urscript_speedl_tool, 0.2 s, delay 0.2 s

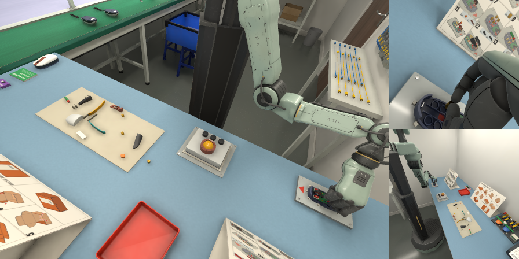R 538 577 206, -2 100 1, -49 0 -87, 0, tips 23 44 129, 25 67 131, 8 53 77, -14 51 69. Base. Camera 621, 9 76 64, 99 -11 0

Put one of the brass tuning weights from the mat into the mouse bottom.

speedl(in_tool([-0.005, -0.001, 0.038, -0.10, 0.14, 0.00]), a=5)
rq_move(255)
set_thumb([0.000, 0.000, 0.000])
set_index([0.000, 0.000, 0.000])
set_middle([0.000, 0.000, 0.006])
set_ring([0.000, 0.000, 0.000])
set_base([0.000, 0.000, 0.00])
